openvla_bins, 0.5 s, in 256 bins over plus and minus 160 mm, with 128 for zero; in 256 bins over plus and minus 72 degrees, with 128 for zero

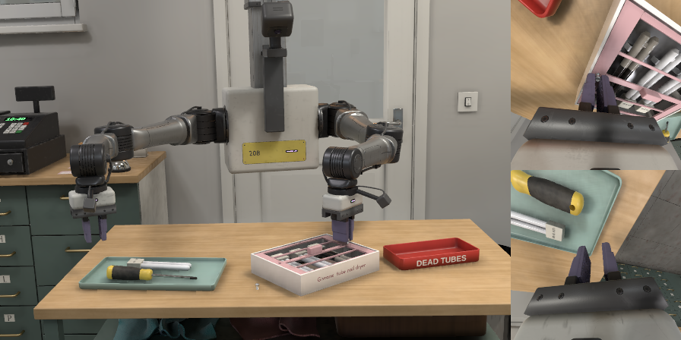R -365 148 1377, 3 98 19, -92 11 -38, 22. L 206 153 1420, 3 98 19, -67 16 -73, 8. Base. Camera 496, -3 -98 -19

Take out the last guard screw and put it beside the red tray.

128 128 128 128 128 128 60 128 121 127 128 127 128 15 128 128 128
